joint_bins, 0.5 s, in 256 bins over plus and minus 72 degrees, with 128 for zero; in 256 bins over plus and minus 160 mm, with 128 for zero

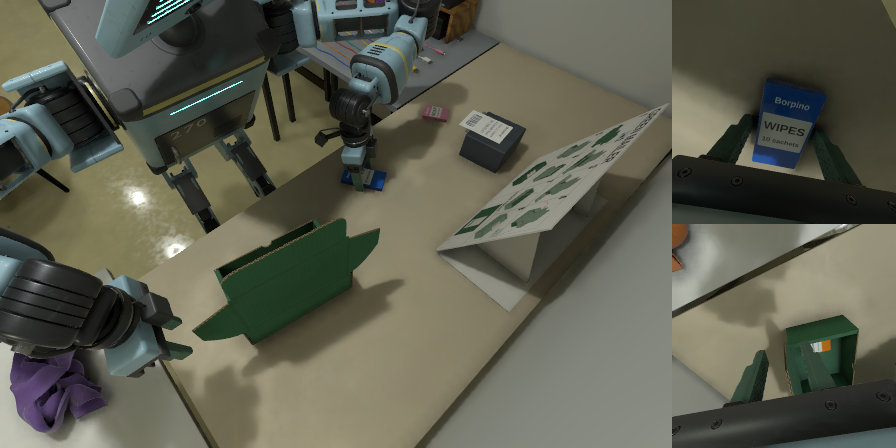R joints 147 47 -103 83 114 -88 -46, 583 -282 193, 1 21 -98, -99 14 2, 40. L joints 133 57 -110 135 75 -81 114, 410 247 15, 14 9 -99, -56 83 0, 72. Torso joints 283. Base. Camera 862 -187 714, -45 34 -83, 63 77 -3

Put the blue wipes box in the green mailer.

128 128 128 128 128 128 128 92 128 128 128 128 128 128 128 150 128 128 128 128
